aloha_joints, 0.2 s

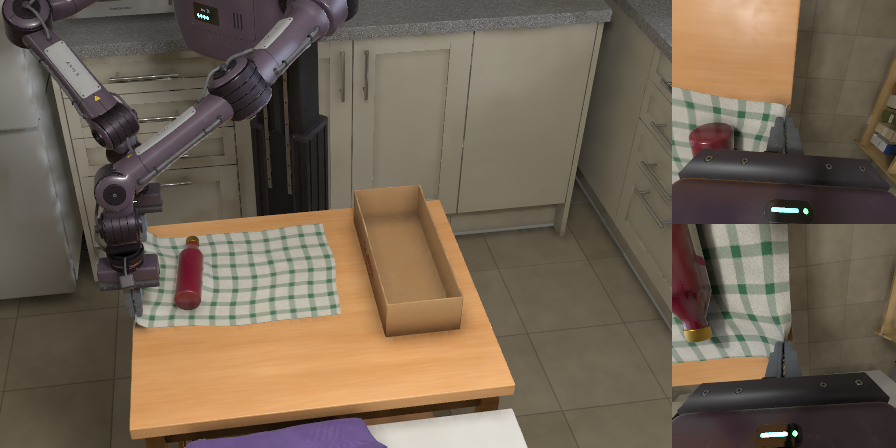R joints 80 21 -120 96 -58 -13 -52, 393 -75 33, 0 0 -100, 58 -81 0, 2. L joints 76 -3 -121 37 -60 15 -7, 586 63 32, 0 0 -100, 58 -81 0, 3. Torso joints 869. Base. Camera 1571 1046 1265, -70 -38 -61, -48 88 0
[1.334, -0.046, -2.114, 0.644, -1.042, 0.255, -0.122, 0.02, 1.395, 0.367, -2.086, 1.680, -1.005, -0.231, -0.904, 0.02, 0.869, 0.000, 0.000, 0.000]

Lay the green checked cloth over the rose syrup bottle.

[1.347, -0.021, -2.101, 0.687, -1.046, 0.238, -0.114, 0.05, 1.401, 0.366, -2.080, 1.691, -1.015, -0.231, -0.893, 0.00, 0.869, 0.000, 0.000, 0.000]
